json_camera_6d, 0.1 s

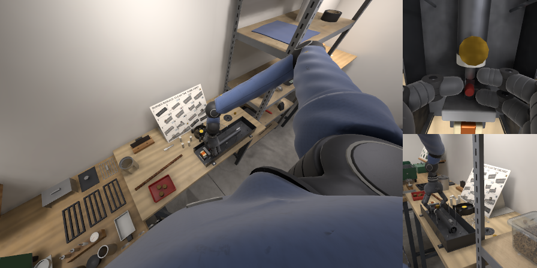R 66 110 954, 0 59 81, 60 65 -47, 16, tips 0 -20 158, 15 18 159, -15 19 160. Base. Head -24 55. Camera 1727, 0 -57 -82
{"arm": {"position": [0.066, 0.110, 0.954], "rotation": [0.800, -0.488, 0.349, 0.600, 0.647, -0.471], "gripper": 0.016, "thumb": [0.000, -0.020, 0.158], "index": [0.015, 0.018, 0.159], "middle": [-0.015, 0.019, 0.160]}, "base": [0.000, 0.000, 0.000], "head": [-0.417, 0.957]}

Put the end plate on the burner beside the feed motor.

{"arm": {"position": [0.065, 0.101, 0.939], "rotation": [0.800, -0.488, 0.349, 0.600, 0.647, -0.470], "gripper": 0.017, "thumb": [0.000, -0.022, 0.158], "index": [0.015, 0.020, 0.159], "middle": [-0.015, 0.020, 0.160]}, "base": [0.000, 0.000, 0.000], "head": [-0.418, 0.956]}
